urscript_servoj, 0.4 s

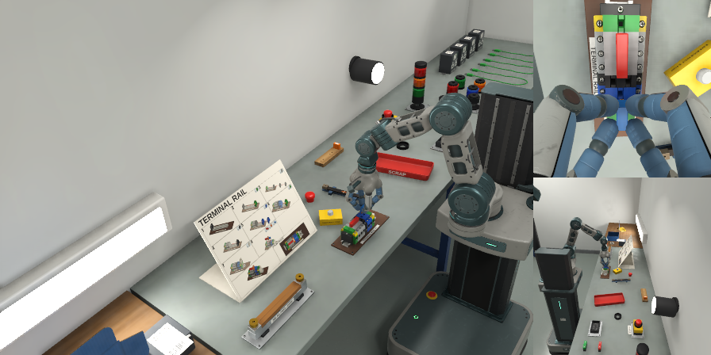R joints -8 91 12 118 1 46 51, 260 -324 910, 0 -6 -100, -70 -71 4, 17, tips 0 -18 156, 18 0 156, 0 18 156, -18 0 156. Torso joints 567. Base. Camera 1489 401 2015, -60 -57 -56, -64 76 -9
servoj([-0.1337, 1.5945, 0.2097, 2.0599, 0.0096, 0.8099, 0.8836])
rq_move(228)
set_thumb([0.000, -0.018, 0.156])
set_index([0.018, 0.000, 0.156])
set_middle([0.000, 0.018, 0.156])
set_ring([-0.018, 0.000, 0.156])
set_torso([0.567])
set_base([0.000, 0.000, 0.0000])

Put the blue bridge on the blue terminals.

servoj([-0.1373, 1.5455, 0.2594, 2.0386, 0.0672, 0.8027, 0.8992])
rq_move(252)
set_thumb([0.000, -0.012, 0.153])
set_index([0.008, 0.000, 0.151])
set_middle([0.000, 0.009, 0.152])
set_ring([-0.008, 0.000, 0.151])
set_base([0.000, 0.000, -0.0001])
